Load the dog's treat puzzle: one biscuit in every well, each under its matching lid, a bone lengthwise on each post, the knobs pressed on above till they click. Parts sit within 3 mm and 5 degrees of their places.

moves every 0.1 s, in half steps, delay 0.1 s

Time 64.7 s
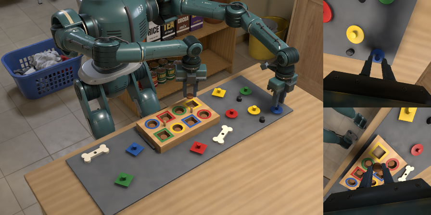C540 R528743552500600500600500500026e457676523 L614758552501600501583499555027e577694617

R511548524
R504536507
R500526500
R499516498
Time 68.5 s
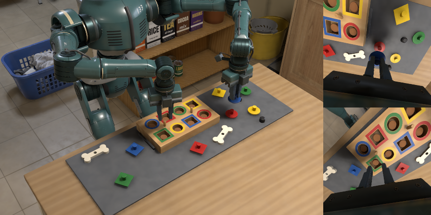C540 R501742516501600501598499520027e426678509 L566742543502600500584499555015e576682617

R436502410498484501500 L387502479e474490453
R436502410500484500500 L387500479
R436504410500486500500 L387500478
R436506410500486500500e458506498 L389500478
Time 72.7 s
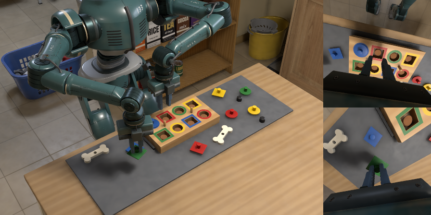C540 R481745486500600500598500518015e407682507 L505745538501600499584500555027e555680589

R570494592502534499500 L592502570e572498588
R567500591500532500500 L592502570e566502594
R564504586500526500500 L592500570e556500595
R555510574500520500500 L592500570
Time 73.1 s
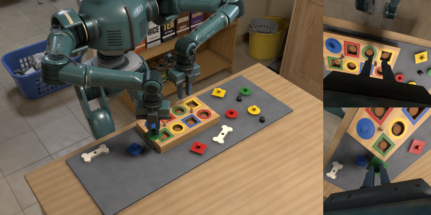C540 R493744502500600500600501497015e418679507 L522745551501600499584500555027e571679608

R538518552502512499500 L592502570
R520524528 L592506570
R508524509 L591510568
R501520502 L590516566e518514605
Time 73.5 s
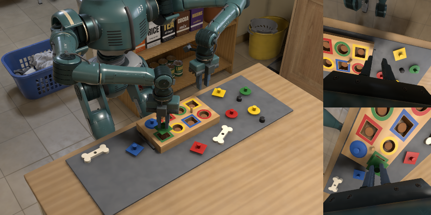C540 R501748514500600501599500488015e427680509 L543746568501600499584500555027e580681630

L581526562e509516589
L571536552e503520571
L544540533
L520540516
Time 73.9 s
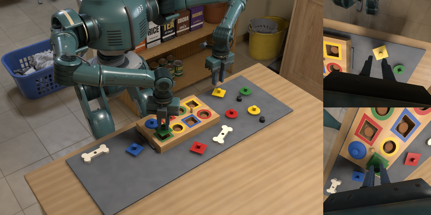C540 R501750514500600501599500488015e427682508 L560752580501600500584500555027e583685649

R500500500 L506530503
L503522501
hold
hold
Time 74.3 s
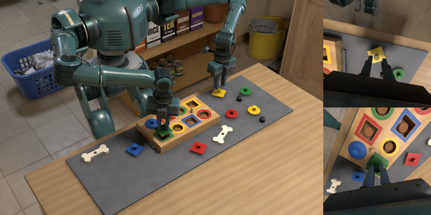C540 R501750514500600501599500488015e427682508 L561758581501600500584499555027e583688652

L499500498
hold
hold
hold
R500514500 L500506500500498500500
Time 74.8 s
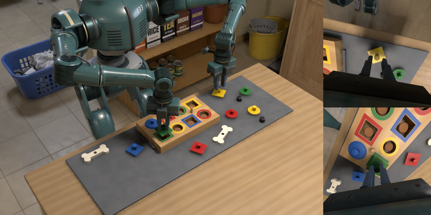C540 R501750514500600501599500488015e427682509 L561758581501600500584499555027e583688651

R500526500 L497512499
R499530498 L497520499
R500524500 L498524501
R500514500 L500522500
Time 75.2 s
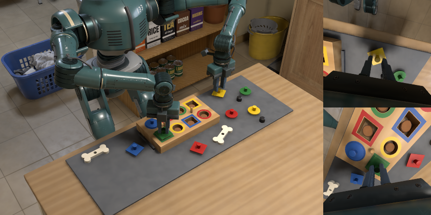C540 R501755514500600501599500488015e427684508 L560761581501600500583499555027e583689651

L500516500
L500508500
hold
hold
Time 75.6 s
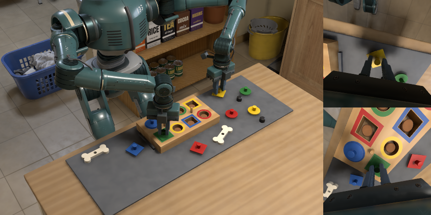C540 R501756514500600501599500488015e428684508 L560764581501600500583499555027e583690650

hold
hold
R500500500500500500510 L500500500500500500486
R500500500500500500507
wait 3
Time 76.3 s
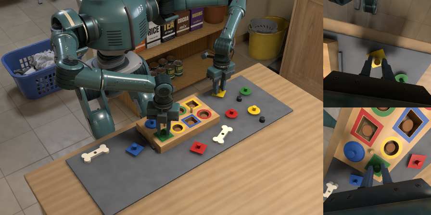C540 R501756514500600501599500488022e428685508 L560764581501600500583499555027e583690650

hold
hold
L500500500500500500494
hold
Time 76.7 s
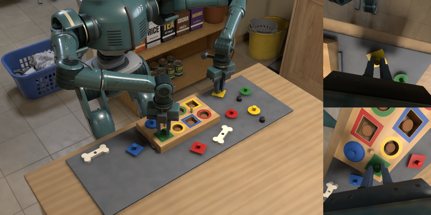C540 R501756514500600501599500488022e428685508 L560764581501600500583499555015e583690650

hold
R500488500 L499486498500504500490
R500466500 L496462497500508500500
R488454495499494498505 L487436489500516500500
R471460489500484500500 L470418475500526500500e498464476
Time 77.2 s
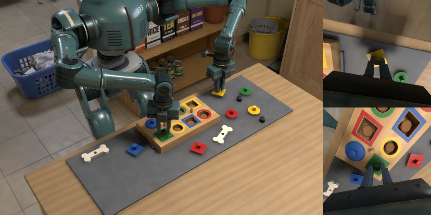C540 R501753514500600501599500488022e427683508 L560760580501600500585499553015e583689650

R443478477500472500500 L449422458500534500500e496458447
R416494465500464500500 L433440441500538500500
R402510461500462500500 L421464432502540499500
R406522463500464500500 L416482428500540500500
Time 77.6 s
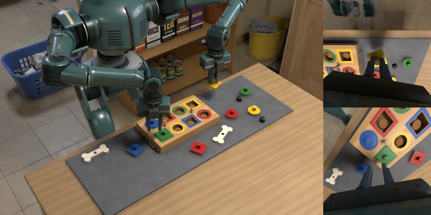C540 R491748509500600500600500505027e416681507 L551745572501600499594499533015e582682641

R429532471500474500500e435512502 L420498430500538500500
R460538486501486502500 L426514438498530501500
R485534494499494503500 L447526454498520501500e473502431
R497528499 L472532474498510501500e487510464
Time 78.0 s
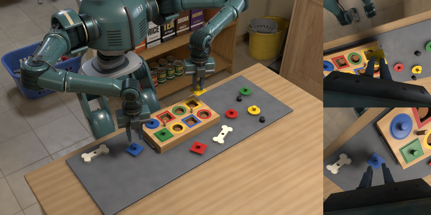C540 R476752504501600501597499524027e401684507 L536743559501600500600499509015e577680619

R500516500500500500500 L490530490500504500500e496514484
L497526499e499512494
L500516500
hold
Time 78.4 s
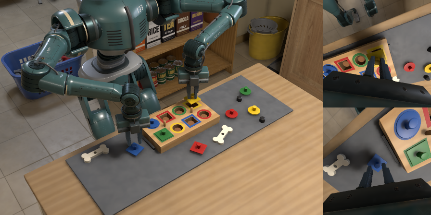C540 R475757503500600501597500525027e402685507 L530750555501600500600499502015e575682614

hold
hold
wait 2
R500514500 L500514500
R499528498 L500526500
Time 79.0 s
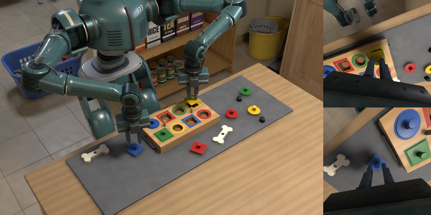C540 R475757503500600501597500525027e402685507 L530751555501600500600499502015e575683614

R499532498 L500530500
R500524500 L500522500
L501512502
hold
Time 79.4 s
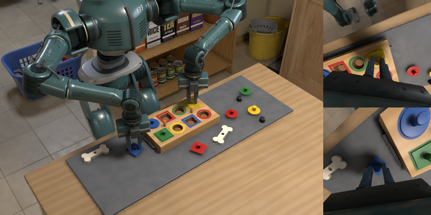C540 R475763503500600501597500525027e402688506 L530756555501600500600499502015e575685613

R500500500
L500502500
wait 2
R500500500500500500485 L500502500500502500510
L500502500500502500507
L500500500500500500500
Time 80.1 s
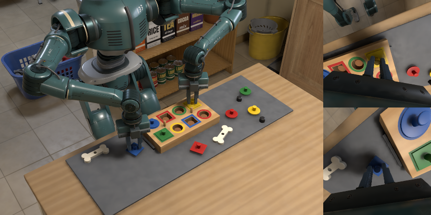C540 R475763503500600501597500525027e402688506 L530756555501600500600499502016e575686613

hold
R500500500500500500495
hold
R503488501500500500492 L500488500
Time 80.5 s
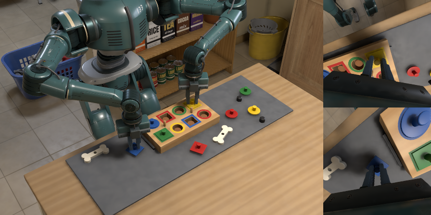C540 R475763503500600501597500525015e402688506 L530757555501600500600499502022e575686613

R505464502500502500500 L500464500
R517438509500504500500 L513450507500500500505
R534422520500508500500 L534452515
R557424532500512500500 L561468528
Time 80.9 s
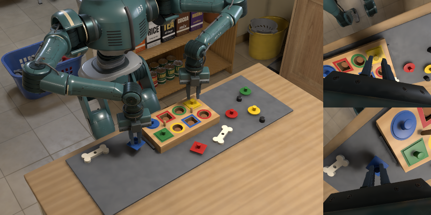C540 R477754504500600501597500523015e403685507 L532749555501600500600499502027e575683615

R575438540500514500500e573466503 L586480539e526490579
R586458548500516500500e582470507 L600490547
R592472549500518500500e594480512 L605496549
R595484550500520500500e597488517 L605502549
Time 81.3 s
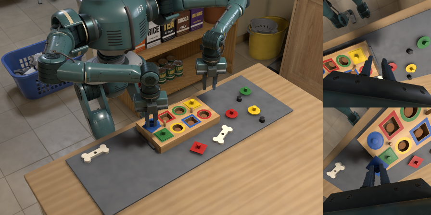C540 R493743513500600500599500513015e416678507 L550745564501600500600499502027e580681630

R596490552500518500500 L605504549
R597498554500516500500 L605508549
R596504552499516498500 L605512549
R588512547499514498500 L599520545
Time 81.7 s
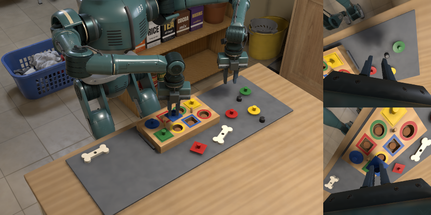C540 R513741524499600501600501500015e437677512 L572747574501600500600499502027e583684647

R576522542501508497500 L589530540
R553530530502504499500 L565538530
R528534514 L537540516
R511532503499502498500 L513534507
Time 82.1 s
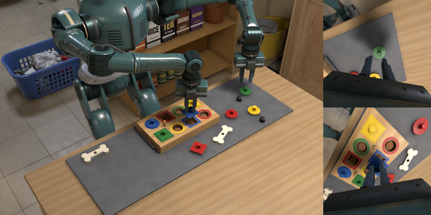C540 R526745532499600501600501494015e452681519 L587752581501600500600499502027e582688656

R502524499 L503526501e500500500
R498514501 L500516500
hold
hold
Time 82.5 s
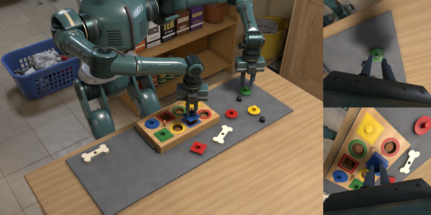C540 R528750532500600501600500493015e454683520 L589758582501600501600499502027e582689656

hold
R500500500
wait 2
R500514500 L498514501
R500526500 L498528501
R500530500 L498532501
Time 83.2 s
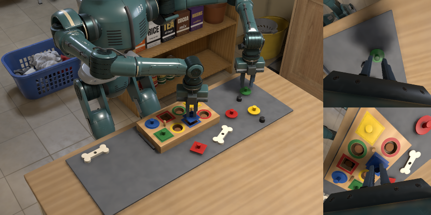C540 R527752532500600501600500493015e454684520 L589760582501600500600499502027e583689656

R500522500 L500524500
R500512500 L500512500
hold
L500500500
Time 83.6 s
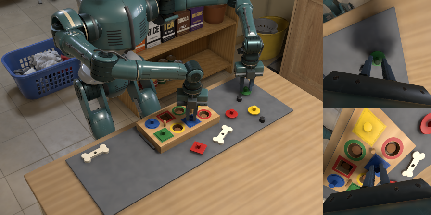C540 R528756532500600501600500493015e454686520 L589764582501600500600499502027e583691655

hold
hold
R500502500500500500510 L500500500500500500486
R500502500500500500507
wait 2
L500500500500500500494
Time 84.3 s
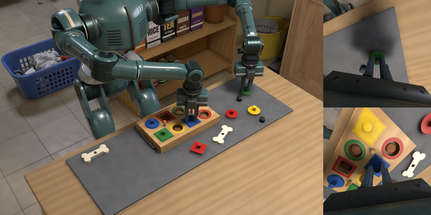C540 R528756532500600501600500493022e454687520 L589764582501600500600499502016e583691655

hold
R499486498 L497486499500500500492
R499464498 L494462497
R495444487500496500505 L477438488
R487438468500490500500 L454424475
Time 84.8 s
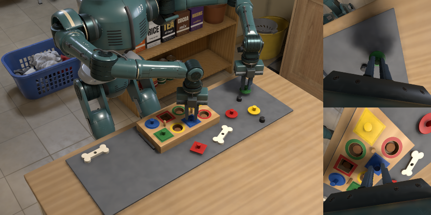C540 R527753532500600501600500493022e454685519 L588761582501600500600499502015e583690656

R478448444500482500500 L429430464e500472468
R468466419500474500500e465484483 L413448455e501470453
R462484404500468500500 L405468453e499478441
R462496400500466500500 L401480450e496482431
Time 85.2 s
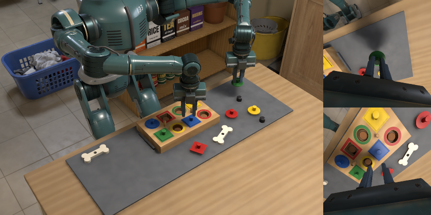C540 R523743522500600501600500506027e448680517 L575747575501600500600499502015e583685650

R460506401500464500500 L397490448e493482426
R460512401500464500500 L397496448
R464520408498468501500 L397498448
R471532424498476501500 L397500448
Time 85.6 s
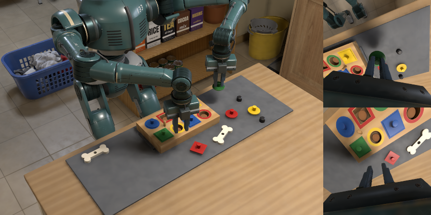C540 R516743501500600501595499530027e441682513 L554744564502600500600498502015e581681634

R481536449500484500500 L398502449
R489536472 L398504449e464494410
R497530490 L403506449e455490411
R500524500 L409510452
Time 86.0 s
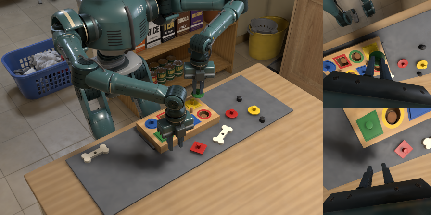C540 R511750489500600501591499542027e439687512 L533744554501600500600499502015e575680615

R500514500 L429516464
L458524478
L481526490
R501500502 L494524497
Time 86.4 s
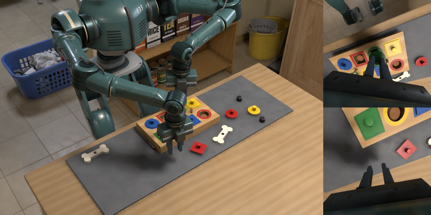C540 R511753489500600501591499542027e440689512 L518748546501600500600499502015e567681602

L499514498
hold
hold
hold
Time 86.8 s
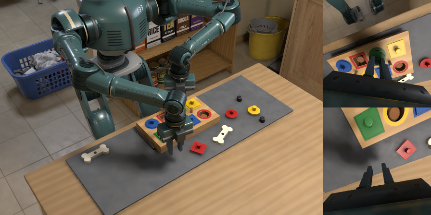C540 R511753489500600501591499542027e440689512 L517751545501600500600499502015e566683601

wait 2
L500514500
L501528502
L501530502
L500522500
L500512500
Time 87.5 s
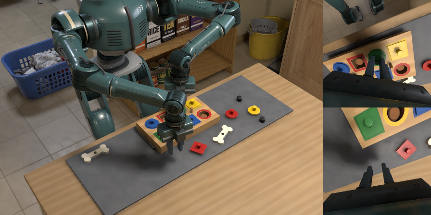C540 R511753489500600501591499542027e440689512 L517755546501600500600499502015e567685600

hold
hold
L500502500500500500510
L500502500500500500507
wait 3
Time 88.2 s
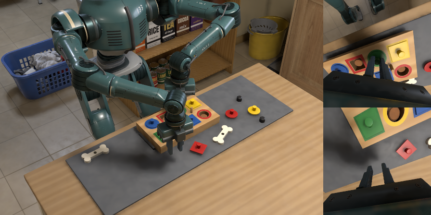C540 R511753489500600501591499542027e440689512 L517757545501600500600499502015e566686600

hold
L500486500
L500462500
L512448500500500500505e504470511
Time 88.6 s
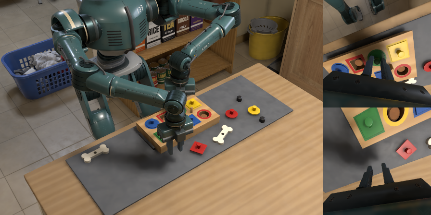C540 R511753489500600501591499542027e440689512 L517755546501600500600499502022e567686600

L535452501e514472524
R507494505 L565464502e524482539
R519486513 L595480502e534498552
R543482528 L611492502e533504555
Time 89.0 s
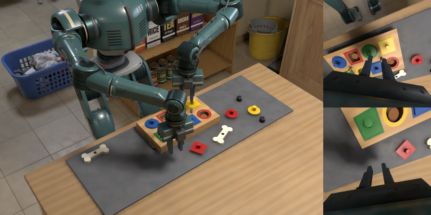C540 R512752489500600501591499542027e440689512 L526746546501600500600499502027e569680605

R569486546 L617500503e529508552
R584498556 L617506503e524508546
R583510554 L616512502e520512539
R563522543 L608522501e515516531
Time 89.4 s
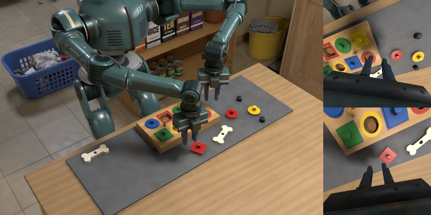C540 R526751499500600501591499542027e451688518 L550746547501600500600499502027e575682616

R534530524 L597532501e511522519
R514530508 L572540501e507522512
R503524501 L537542500e504518507
R500516500 L514536501
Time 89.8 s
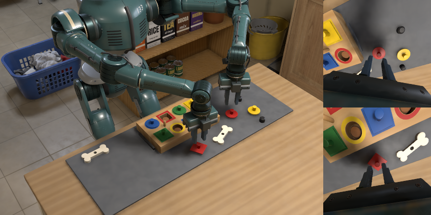C540 R533756504500600501591499542027e461692524 L568753547501600500600499502027e578686621

L504526500
R500502500 L500516500
hold
hold
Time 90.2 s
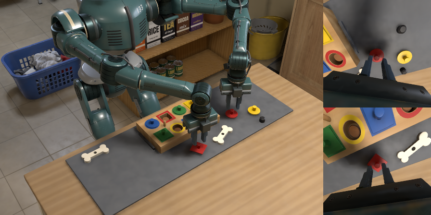C540 R533758504500600501591499542027e461693524 L569758547501600500600499502027e578689620

hold
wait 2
R500514500
R500528500
R500532500
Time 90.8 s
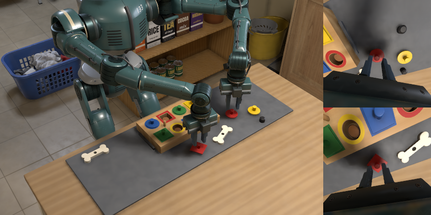C540 R533759504500600501591499542027e461694524 L569758547501600500600499502027e578689620

R500522500
R500512500
hold
hold
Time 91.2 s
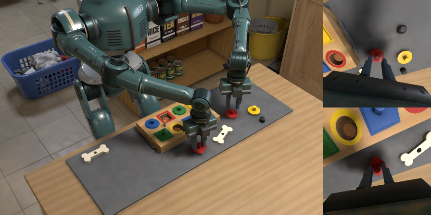C540 R533763504500600501591499542027e461696525 L569758547501600500600499502027e578689620

hold
hold
R500500500498500501486
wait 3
R500500500500500500494
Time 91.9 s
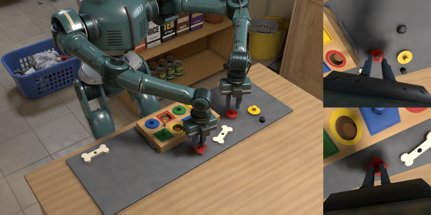C540 R533764504500600500591500542016e461697525 L569758547501600500600499502027e578689620

hold
R500486500500500500492
R498464501502504499500
R491440512502510499500
R478422526500516500500
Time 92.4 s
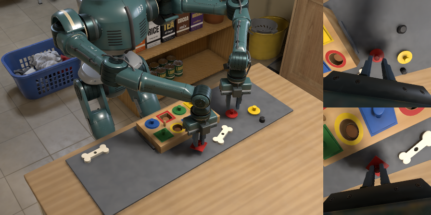C540 R533759504500600501592499540015e461695524 L569758547501600500600499502027e578689620

R464420543500524500500
R451432560501530502500
R442454572501532502500
R435472580501532502500
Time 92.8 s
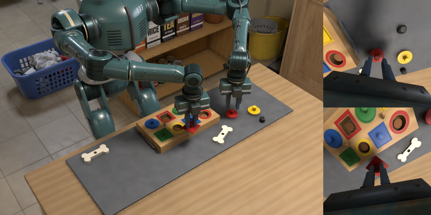C540 R524744514500600500597500523015e450684518 L569758547501600500600499502027e578689620

R432488584503532501500e443466479
R432498584503530501500
R437510576501526502500
R447524564501520502500
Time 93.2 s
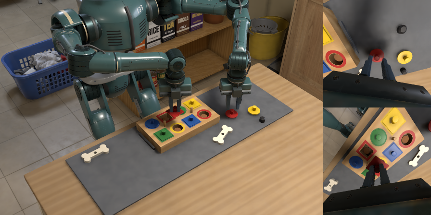C540 R510742530500600500600500502015e438677513 L569758547501600500600499502027e578689620

R464534546501512502500
R481536524
R495530507500502500500
R498524501
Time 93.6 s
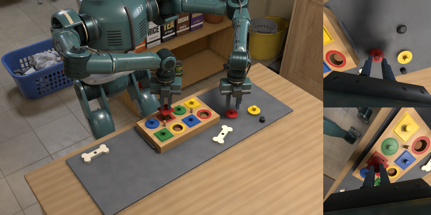C540 R504748538499600500600501494015e435677511 L569758547501600500600499502027e578689620

R500514500
R500506500
hold
hold
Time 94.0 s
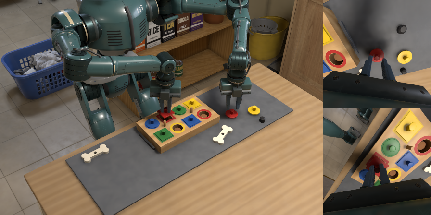C540 R504751538500600500600500494015e435679511 L569758547501600500600499502027e578689620

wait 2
R500512500 L499514498
R500526500 L499528498
R500530500 L500532500
R500524500 L500524500
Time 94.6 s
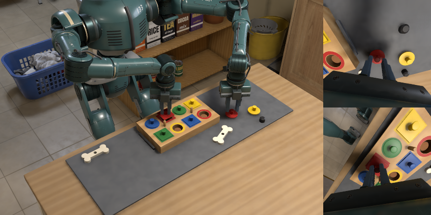C540 R504753538500600500600500494015e435680511 L569761547501600500600499502027e578690620

R500512500
hold
R500500500 L500500500
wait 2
R500500500500500500510 L500500500500500500486
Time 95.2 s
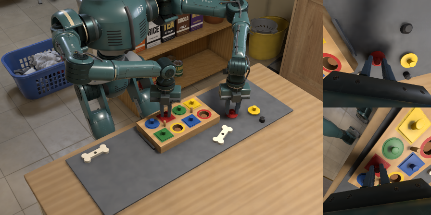C540 R504756538500600500600500494015e436682511 L569764547501600500600499502027e578692620

R500500500500500500507
hold
L500500500500500500494
hold
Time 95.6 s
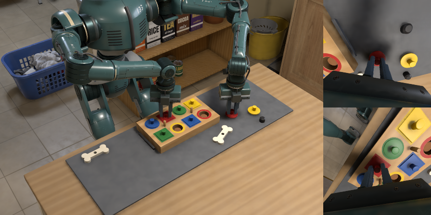C540 R504756538500600500600500494022e436682511 L569764547501600500600499502015e578692620

hold
R500486500 L498486501500500500490
R500464500 L496462500
R489452492502506499511 L481436495
R469458481502512499500 L457422489e493458492
